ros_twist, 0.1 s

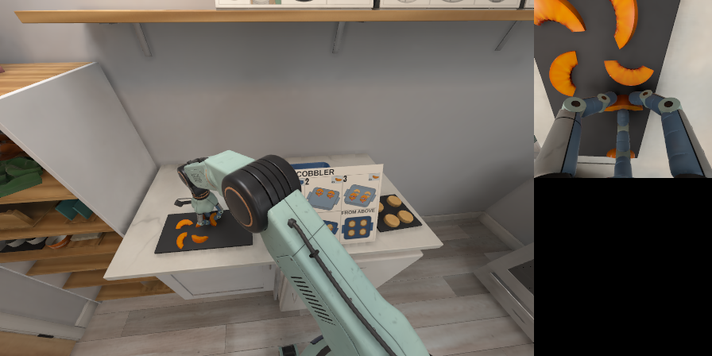R 489 396 28, 0 1 -100, 91 -42 0, 22, tips 0 -19 146, 16 9 145, -16 9 146. Base. Camera 52 203 656, 72 -7 -69, -9 -100 0

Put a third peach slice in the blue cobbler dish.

twist: {linear: {x: 0.024, y: -0.043, z: -0.004}, angular: {x: 0.00, y: 0.00, z: 0.87}}
gripper: {position: 0.019}
thumb: {thumb_x: 0.000, thumb_y: 0.000, thumb_z: 0.000}
index: {index_x: 0.000, index_y: 0.000, index_z: 0.000}
middle: {middle_x: 0.000, middle_y: 0.000, middle_z: 0.000}
cmd_vel: {linear: {x: 0.000, y: 0.000}, angular: {z: 0.00}}
